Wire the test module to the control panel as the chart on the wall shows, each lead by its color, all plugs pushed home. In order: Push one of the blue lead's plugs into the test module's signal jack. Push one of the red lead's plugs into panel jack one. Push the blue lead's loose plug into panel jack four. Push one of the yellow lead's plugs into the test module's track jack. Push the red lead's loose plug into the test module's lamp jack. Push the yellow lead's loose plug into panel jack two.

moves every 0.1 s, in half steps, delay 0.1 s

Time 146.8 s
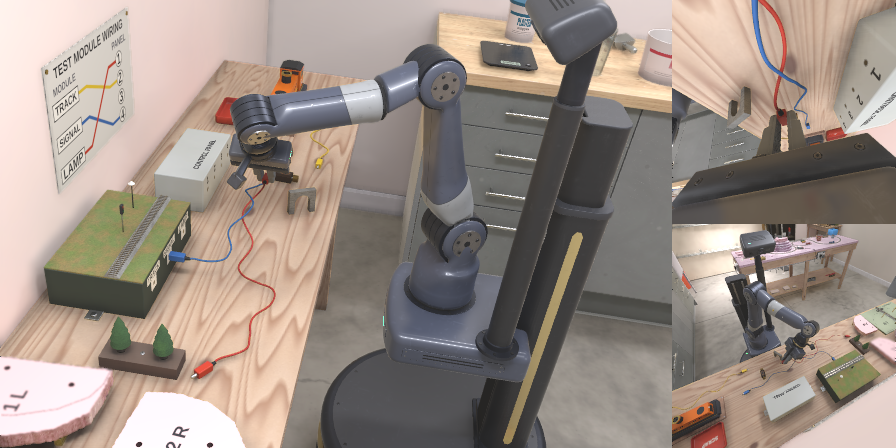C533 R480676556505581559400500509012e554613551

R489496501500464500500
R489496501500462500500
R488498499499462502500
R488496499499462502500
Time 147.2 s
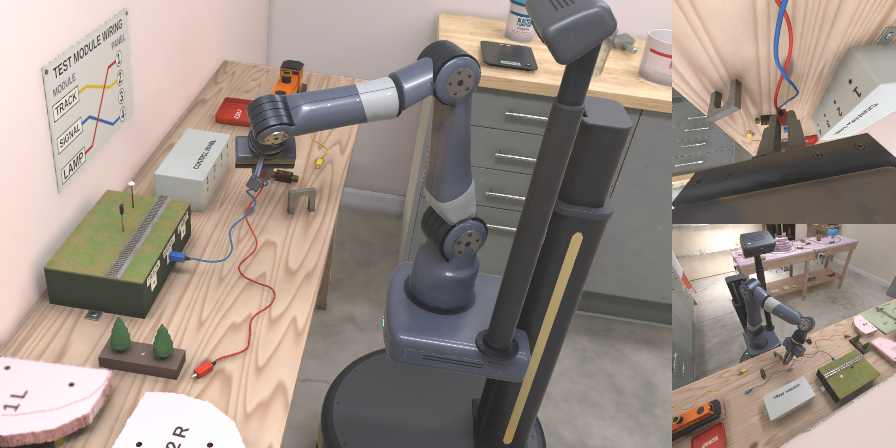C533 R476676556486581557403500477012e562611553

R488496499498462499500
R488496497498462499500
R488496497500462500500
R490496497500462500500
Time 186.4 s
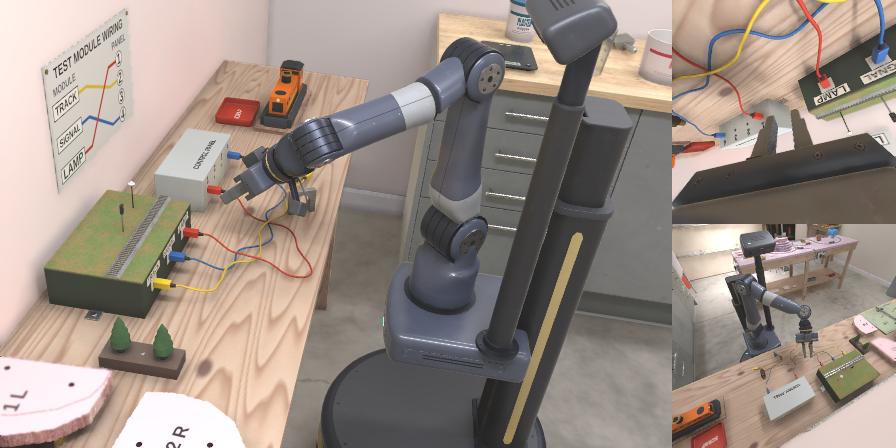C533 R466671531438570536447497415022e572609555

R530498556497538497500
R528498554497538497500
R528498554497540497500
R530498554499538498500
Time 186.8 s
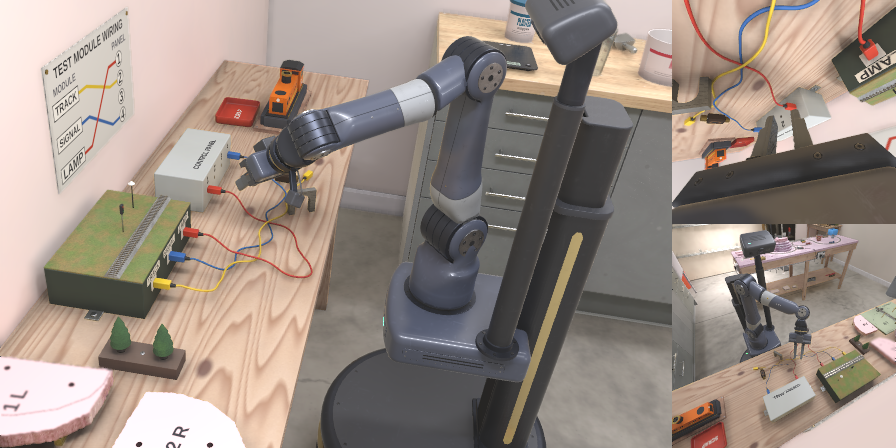C533 R473671542452573550425496434022e572609555

R530498554499538498500
R531498552497538497500
R531498552497536497500
R531496552496536499500
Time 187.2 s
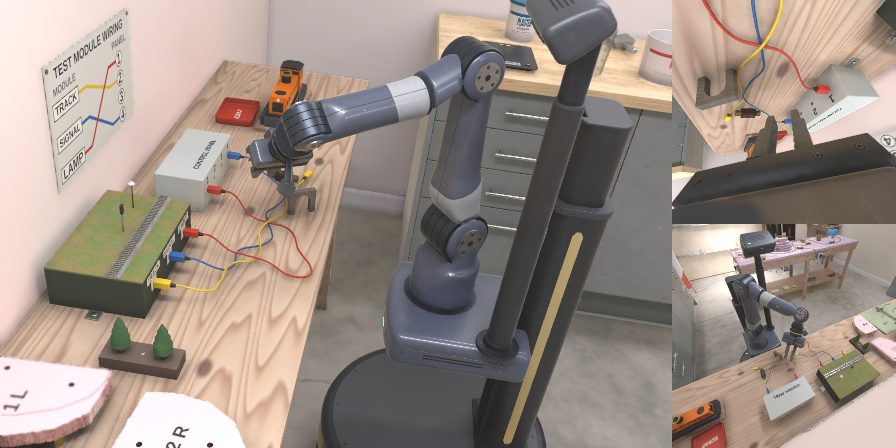C533 R479671554470575559409496458022e572609556

R531498552496538499500
R531498550497540497500
R531498550497538497500
R530498548497536497500
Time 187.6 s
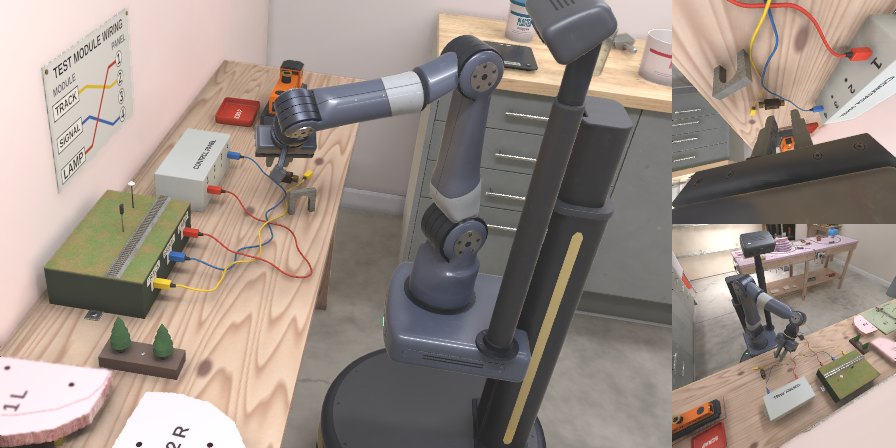C533 R486670565489577563401497486022e571609557

R530498548497536497500
R531504550497538497500
R533510553497538497500
R534518555498536499500
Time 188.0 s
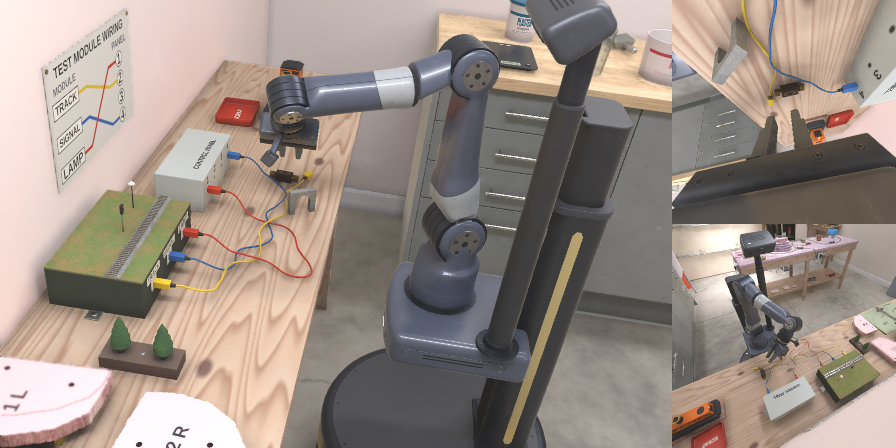C533 R493671576508579561401499515022e569609558

R535526553498532499500
R531532550498530499500
R527534545498526499500
R519526535500518500500
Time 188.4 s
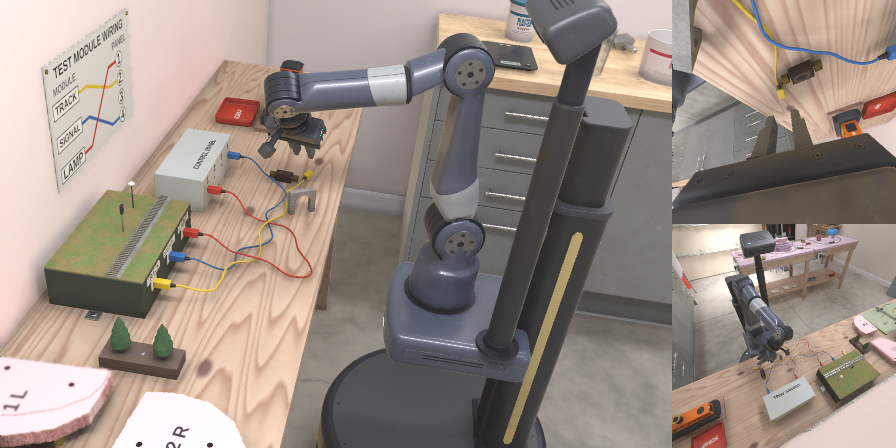C533 R499677588523580556407500538022e568609560

R514518523500512500500
R509510513
hold
hold
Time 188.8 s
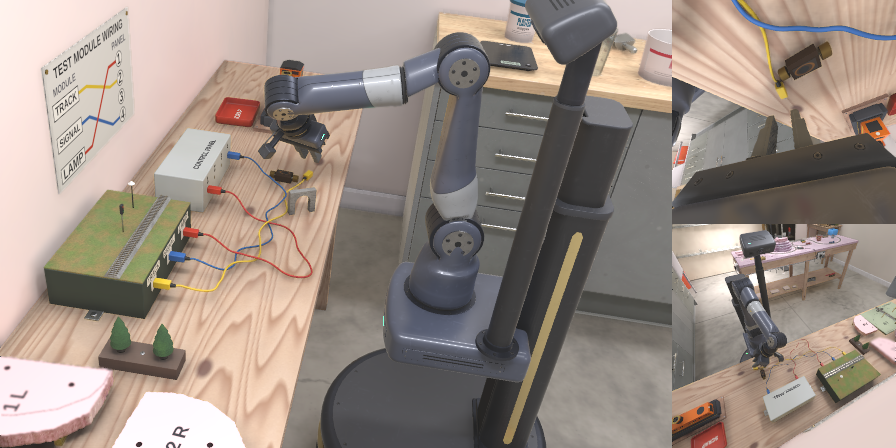C533 R502681592527580554411500545022e568609561

hold
hold
R500510500498502501500
R498522499497504503500
R498532501495504503500
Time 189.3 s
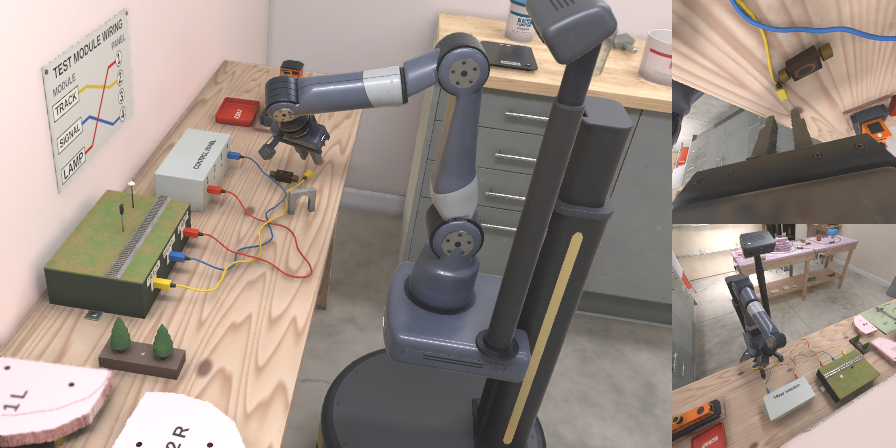C533 R502682592527580553411500546022e567609561

R498534501496504501500
R498532501498502501500
R500528500
R500520500
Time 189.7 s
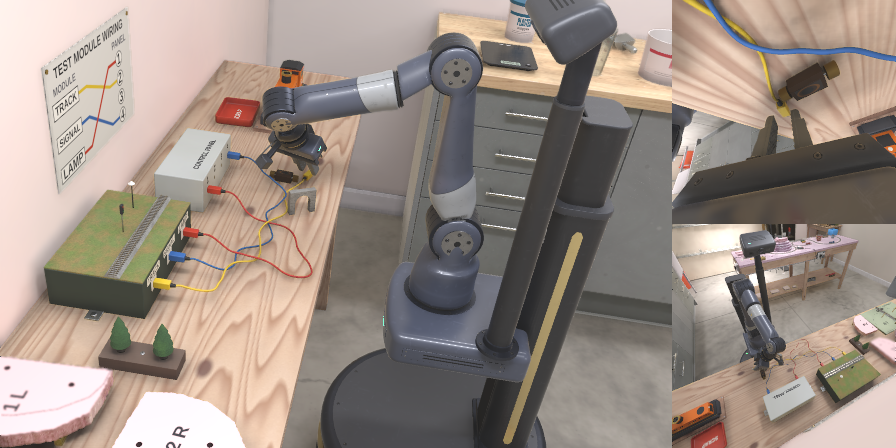C533 R501690592528582550412500548022e564610561

R499512502
R501506502
R502502501
hold
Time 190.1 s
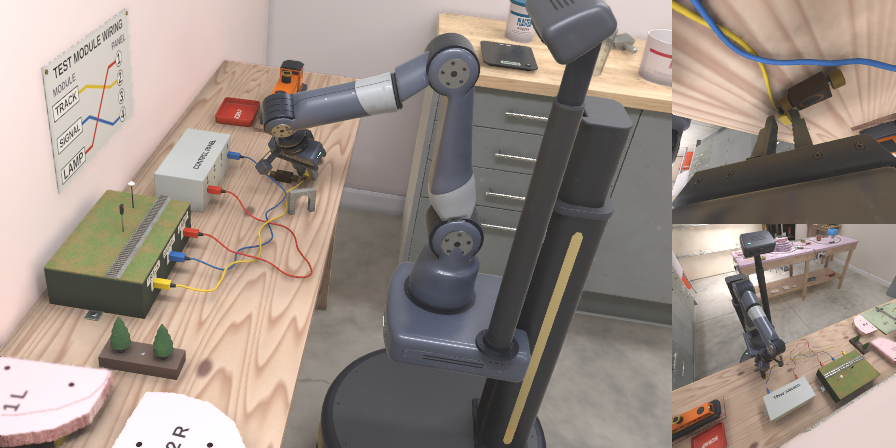C533 R501692592527582550412500548022e563610561

hold
R500498500500500500478
hold
hold
hold
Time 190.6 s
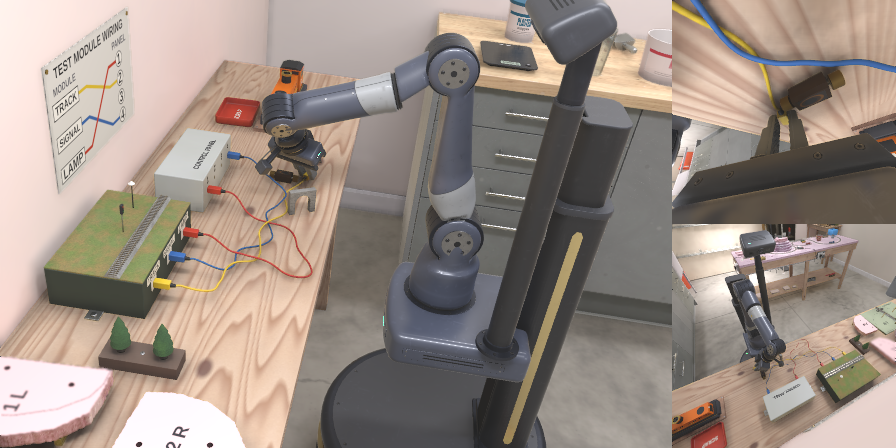C533 R501692592527582550412500548013e563610561

R501498502
R498486501500496500500
R494472500500490500500
R488460497500482500500
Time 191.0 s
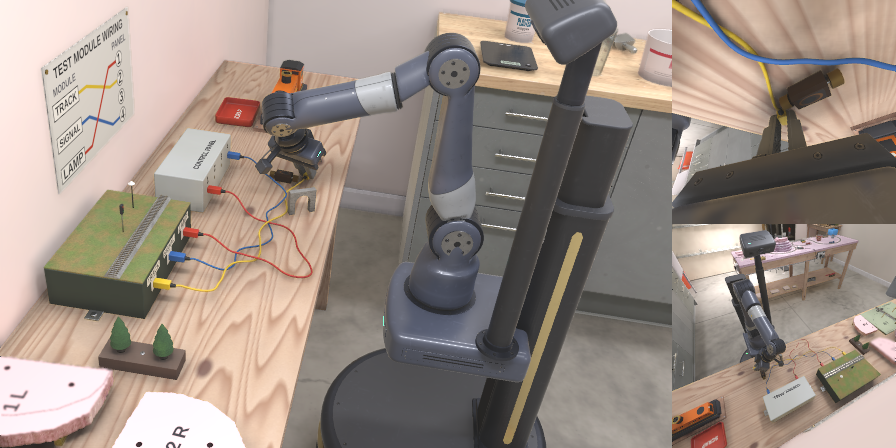C533 R501690592526582551411500546012e565610561

R484454498500476500500
R478452496500470500500
R473454494500466500500
R469464493500464500500
